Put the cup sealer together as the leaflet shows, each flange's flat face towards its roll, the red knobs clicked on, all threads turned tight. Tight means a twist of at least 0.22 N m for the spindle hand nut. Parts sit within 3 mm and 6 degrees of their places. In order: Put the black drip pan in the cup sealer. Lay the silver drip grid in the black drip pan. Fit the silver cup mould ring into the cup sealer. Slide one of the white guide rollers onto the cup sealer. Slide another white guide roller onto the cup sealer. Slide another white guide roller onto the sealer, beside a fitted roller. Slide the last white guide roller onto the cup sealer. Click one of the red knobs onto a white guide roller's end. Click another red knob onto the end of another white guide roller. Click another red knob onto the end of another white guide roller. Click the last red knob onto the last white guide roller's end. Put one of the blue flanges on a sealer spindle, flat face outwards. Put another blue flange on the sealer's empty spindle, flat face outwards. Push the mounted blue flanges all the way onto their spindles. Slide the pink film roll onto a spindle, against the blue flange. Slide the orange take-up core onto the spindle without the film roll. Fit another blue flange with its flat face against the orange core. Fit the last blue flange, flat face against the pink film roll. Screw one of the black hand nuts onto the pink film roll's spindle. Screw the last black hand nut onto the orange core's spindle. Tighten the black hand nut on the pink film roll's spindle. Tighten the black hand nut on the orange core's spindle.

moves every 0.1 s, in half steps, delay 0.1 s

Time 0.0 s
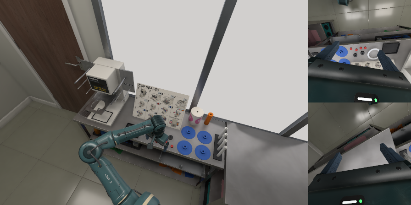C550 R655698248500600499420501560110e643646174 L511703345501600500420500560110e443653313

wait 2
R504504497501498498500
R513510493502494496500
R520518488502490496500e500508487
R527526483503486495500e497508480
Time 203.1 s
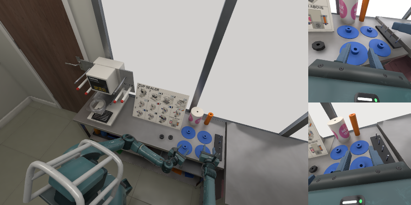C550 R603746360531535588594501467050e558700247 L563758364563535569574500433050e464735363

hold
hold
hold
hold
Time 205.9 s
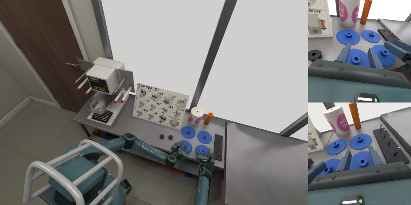C550 R600759364529535589595501468050e552719251 L569758374562535570575500434050e466732363

L500500500
hold
hold
hold
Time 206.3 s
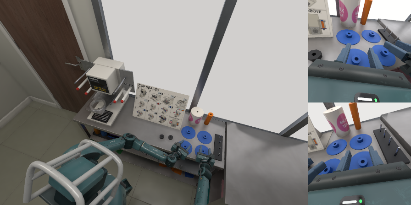C550 R600759364529535589595501468050e552720251 L569758374562535570575500434050e466732363

hold
hold
hold
hold
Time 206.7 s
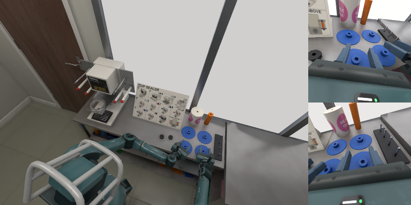C550 R600759364529535589595501468050e552720251 L569758374562535570575500434050e466732363

hold
hold
hold
hold
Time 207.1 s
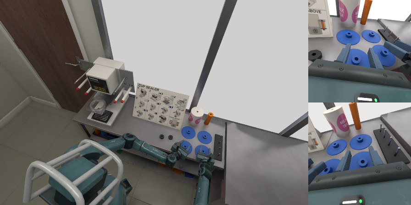C550 R600759364529535589595501468050e552720251 L569758374562535570575500434050e466732363

hold
R500510500 L500510500
R500522500 L500522500
R498542499 L500540500
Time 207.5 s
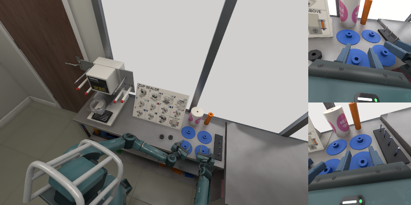C550 R601759364529535589595501468050e551720251 L569759374562535570575500434050e466732363

R501552498 L500552500
R501550498 L500552500
R500536500 L500536500
R498520499 L500518500
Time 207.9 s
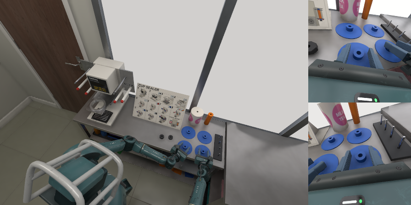C550 R600769364529535589595501469050e545730254 L569768374562535570575500434050e466735360

hold
hold
hold
hold
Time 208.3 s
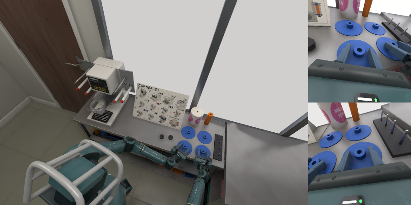C550 R600771363529535589595501469050e543732255 L569771374562535570575500434050e466736359

hold
hold
hold
hold
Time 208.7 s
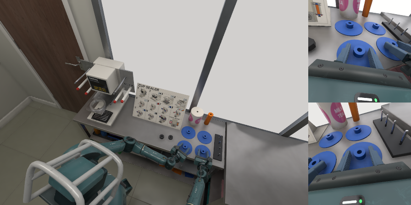C550 R600771364529535589595501469050e543732255 L569770374562535570575500434050e466736359

hold
hold
hold
hold
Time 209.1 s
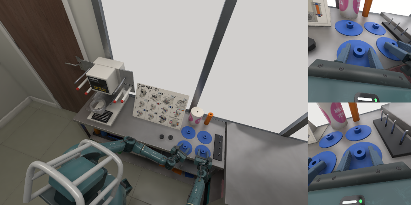C550 R600771364529535589595501469050e543732255 L569770374562535570575500434050e466736359

hold
hold
R500500500500500500460 L500500500500500500460
R500500500500500500460 L500500500500500500460
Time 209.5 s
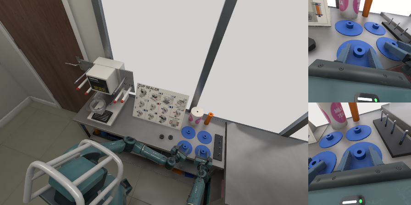C550 R600771363529535589595501469050e543732255 L569770374562535570575500434050e466736359

R500500500500500500460 L500500500500500500460
R500500500500500500461 L500500500500500500460
hold
hold
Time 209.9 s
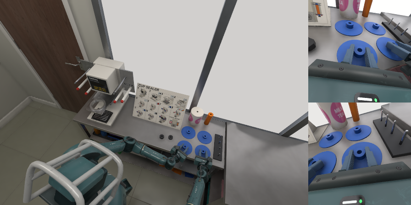C550 R600771363529535589595501469031e543732255 L569770374562535570575500434029e466736359

hold
hold
hold
hold
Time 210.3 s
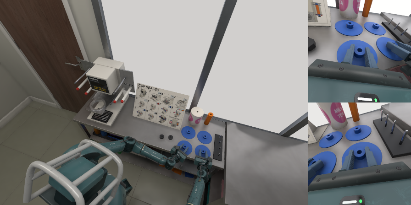C550 R600771363529535589595501469031e543732255 L569770374562535570575500434029e466736359

hold
hold
hold
hold
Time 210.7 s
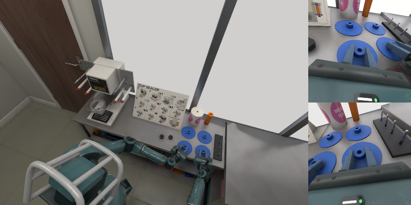C550 R600771363529535589595501469031e543732255 L569770374562535570575500434029e466736359

hold
hold
hold
hold
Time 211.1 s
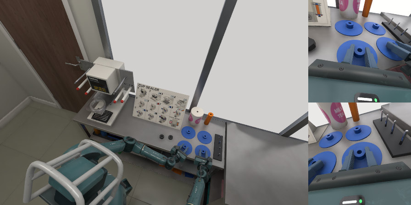C550 R600771363529535589595501469031e543732255 L569770374562535570575500434029e466736359

hold
hold
hold
hold
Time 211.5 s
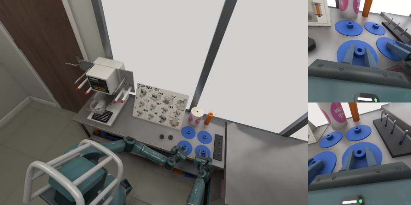C550 R600771363529535589595501469031e543732255 L569770374562535570575500434029e466736359

hold
hold
hold
hold
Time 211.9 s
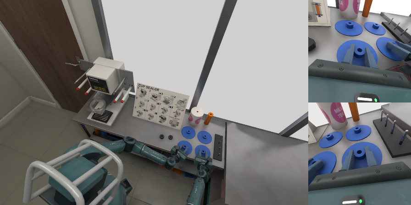C550 R600771363529535589595501469031e543732255 L569770374562535570575500434029e466736359

hold
hold
hold
hold
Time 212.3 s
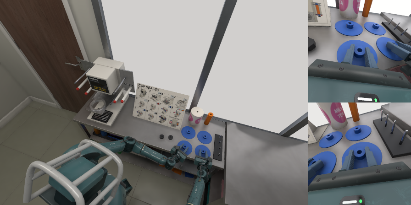C550 R600771363529535589595501469031e543732255 L569770374562535570575500434029e466736359

hold
hold
hold
hold
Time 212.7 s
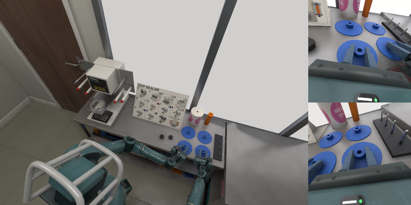C550 R600771363529535589595501469031e543732255 L569770374562535570575500434029e466736359

hold
hold
hold
hold
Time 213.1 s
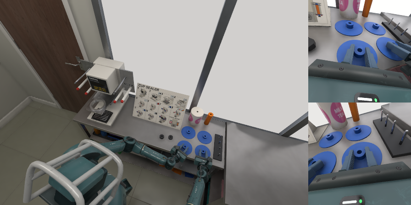C550 R600771363529535589595501469031e543732255 L569770374562535570575500434029e466736359

hold
hold
hold
hold
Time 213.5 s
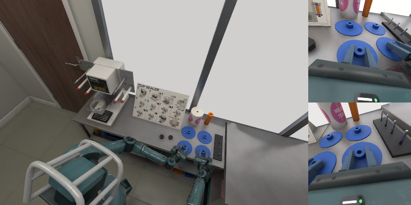C550 R600771363529535589595501469031e543732255 L569770374562535570575500434029e466736359

hold
hold
hold
hold
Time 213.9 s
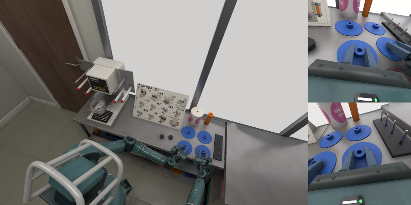C550 R600771363529535589595501469031e543732255 L569770374562535570575500434029e466736359

hold
hold
hold
hold
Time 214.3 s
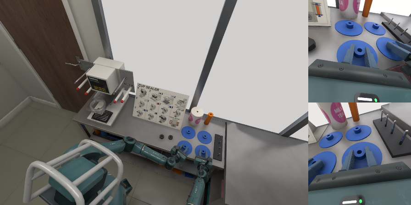C550 R600771363529535589595501469031e543732255 L569770374562535570575500434029e466736359

hold
hold
hold
hold
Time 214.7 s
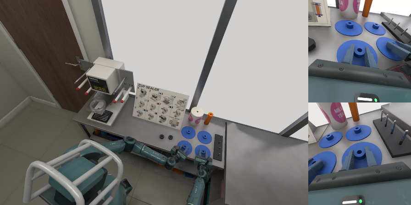C550 R600771363529535589595501469031e543732255 L569770374562535570575500434029e466736359

hold
hold
hold
hold
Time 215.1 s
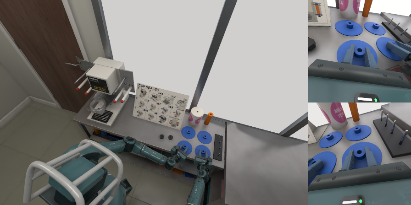C550 R600771363529535589595501469031e543732255 L569770374562535570575500434029e466736359

hold
hold
hold
R502482501
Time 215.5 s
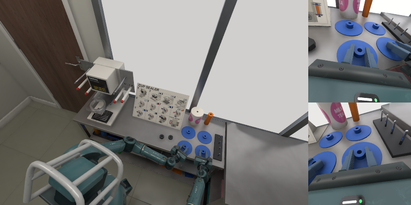C550 R600771363529535589595501469031e543732255 L569770374562535570575500434029e466736359

R499462502
R494438499500498504500
R481428492496494512500 L498498499
R467434482491490520500 L498484499
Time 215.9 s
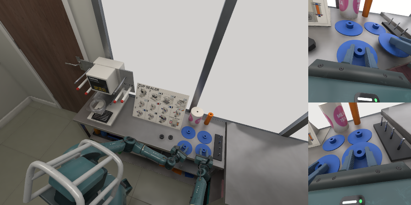C550 R600764364529535589595502469031e549725252 L569770374562535570575500434029e466736359

R451448473488488530500 L499464502
R441452470487488536500 L499444506497500496500
R441450470487486536500 L498438512494502490500
R440448472487486536500 L498444521488504480500
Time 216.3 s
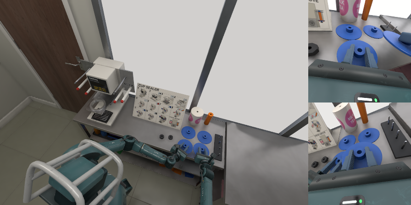C550 R591752359514546588595518475031e557709243 L568764374562535570575499434029e465734362

R440446472488486535500 L495460531483506473500
R440448472486486534500 L492468536479506471500
R440446472487484536500 L492470536479506468500
R439444474487484536500 L494468537479506468500
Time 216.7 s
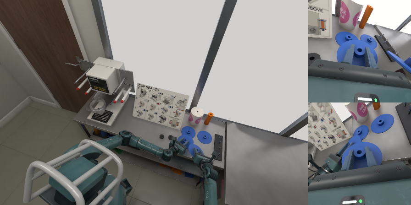C550 R579741352493556583590539481031e560702236 L567754380570531564571478433029e458733370

R438444471487486536500 L493468539479506468500
R438442471488486535500 L492468536479506468500
R439444470488486535500 L492470536479506468500
R443444471488486535500 L492468536479506468500
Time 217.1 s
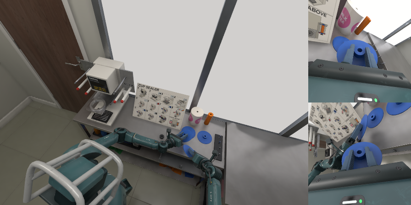C550 R566730346471558576579559485031e561697233 L566747388579523556559451436029e449734376

R441444470487484536500e501480498 L489468537479506468500
R441442470488486535500 L485462537480508469500
R442442469488486535500 L476456537482510470500
R442446469488486535500 L465446536485514469500
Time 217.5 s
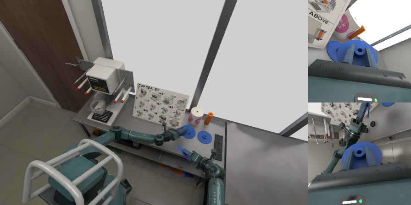C550 R553717340449554567563576486031e561693232 L563740396586512549542430443029e442735379

R443442471488486535500 L454438534487516470500
R442440469486486534500 L444428533489520469500
R444442470486486534500 L436420531492522468500
R447446472489486533500 L431418531492522468500
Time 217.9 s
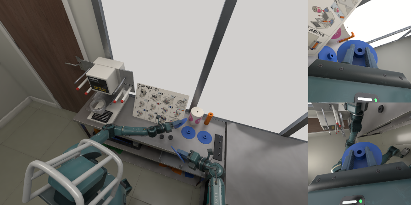C550 R541705333430545556543588483031e561691231 L554727403592496538518417447029e428735383

R451448473490488531500 L429416530491522470500
R459456476490490527500 L429420526494524474500
R469466481491492520500 L427422518496526478500
R481480490495494513500 L423430504499528486500
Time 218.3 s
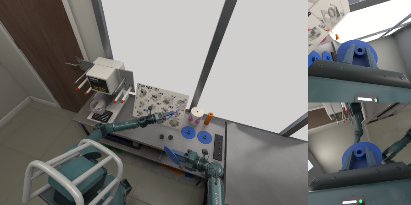C550 R531694328417532546525595479031e561691231 L539709409595478523492413452029e414736384

R488488496499496506500 L424438489501528494500
R495494497 L424444473505530503500
R498498499499500502500 L422450460509534509500
L420454455511534513500
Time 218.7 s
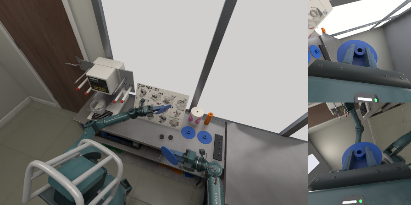C550 R528691326414528543519595477031e561691231 L520694406597474499477414454029e394724388

L420458455510534515500
L422464456511532517500
L427472458510528519500
L446486469508518518500
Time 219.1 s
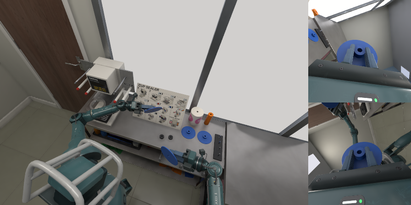C550 R528691326414527543519595477031e561691231 L505686397596485477475415454029e382710388

L462494477507512517500
L469498481505508516500e480472491
L468502478506508519500e483506489
Re501492498 L460510476509506525500
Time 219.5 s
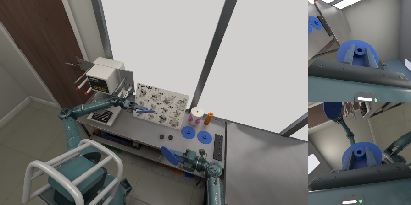C550 R528691326414527543519595477031e561692231 L496684391594499466481415452029e374697387

L457512475512504532500
L454514475512504536500
L453514473511504538500
L451516473511504538500
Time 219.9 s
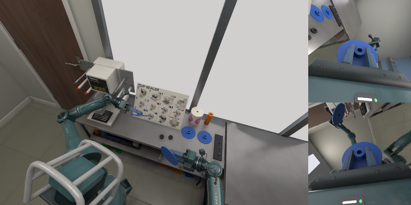C550 R528691326414527543519595477031e561690231 L487687386590523463498416445029e370701384

L451516473512504536500
L452516474512504536500
L456516476511504535500
L459512478509504530500
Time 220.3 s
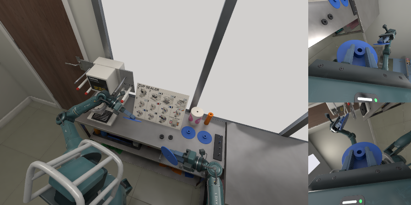C550 R528691326414527543519595477031e561691231 L476691380579550464519424438029e370701383

L468508483508504523500
L477506488505504516500
L487504491503502511500
hold
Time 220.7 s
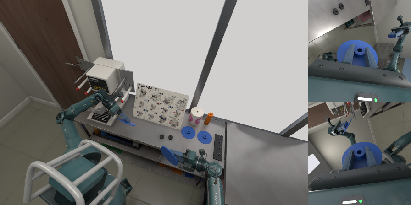C550 R528691326414527543519595477031e561691231 L469693377568565466531433433029e370699384

hold
hold
hold
hold
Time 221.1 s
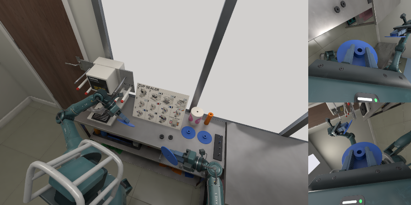C550 R528691326414527543519595477031e561691231 L468693376566567466532434432029e370699384

hold
hold
B500501501
B500503503
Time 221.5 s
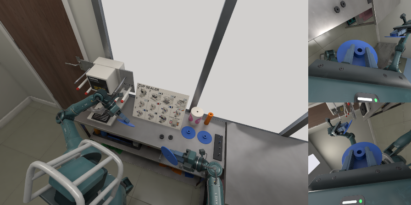C550 R528691326414527543519595477031e561691231 L469693376566567466532434432029e370699384

R500500500 B500507507
B500512511
B501516515
B501520518
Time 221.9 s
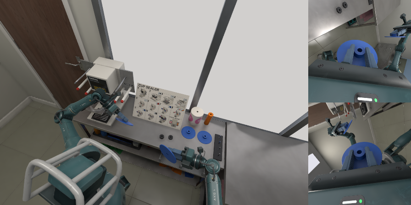C550 R525691330413527541519595477031e560691235 L465693378567567467533434433029e366699385

B501523521
B501526524
B501529527
B501532530
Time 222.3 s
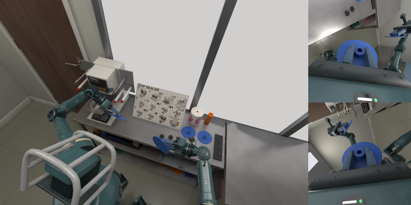C550 R516691343411527536521595478031e557691250 L453693388569567472537434435029e354699388

B500534532
B500536534
B501537535
B501538536
